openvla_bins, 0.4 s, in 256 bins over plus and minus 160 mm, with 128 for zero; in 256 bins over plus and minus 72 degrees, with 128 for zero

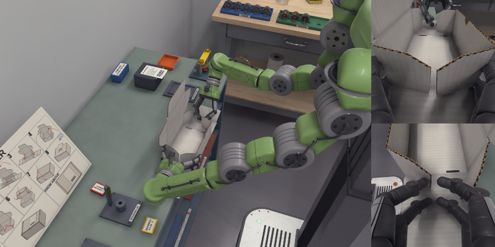R 75 -24 1499, -28 96 1, -93 -28 26, 11, tips 18 -14 144, 18 14 144, -18 12 145, -18 -9 144. L -15 126 1352, 34 -42 84, 93 27 -25, 126, tips 18 73 146, 18 -73 145, -18 -74 146, -18 73 146. Base. Camera 1921, 2 -71 -70

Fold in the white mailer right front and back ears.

120 141 113 125 127 129 68 128 124 129 128 129 128 128 129 128 128 126 129 128 128 128 128 128 128 234 128 129 128 128 128 128 128 128 128 128 127 128 128 128 128
